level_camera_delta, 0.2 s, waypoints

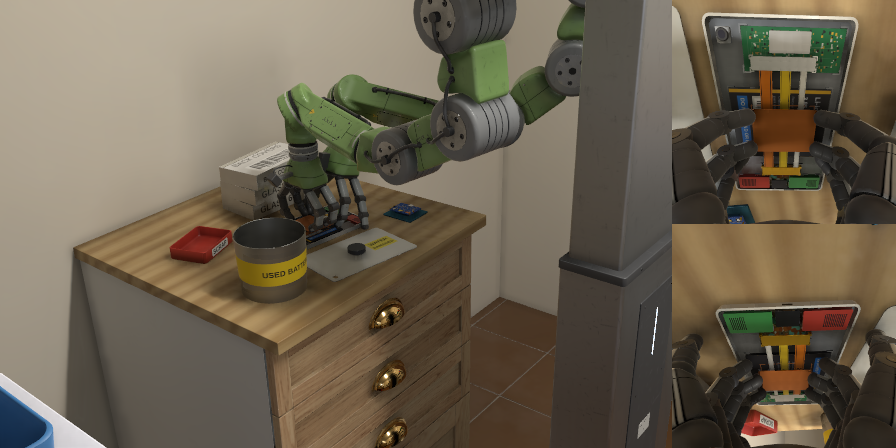R -54 717 1620, -22 96 -18, 64 0 -77, 126, tips 19 -89 138, 18 90 139, -18 48 146, -18 -45 146. L -98 717 1582, -1 100 0, -65 -1 76, 55, tips 18 36 134, 18 -35 133, -18 -35 132, -18 35 133. Base. Camera 1628, -2 41 91, 100 6 0

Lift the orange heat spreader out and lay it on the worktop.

R503516500502500498499t500500500i500500500m500491502r500498500 L499497500499500499486t500495499i500508497m500508498r500492497 B500500500
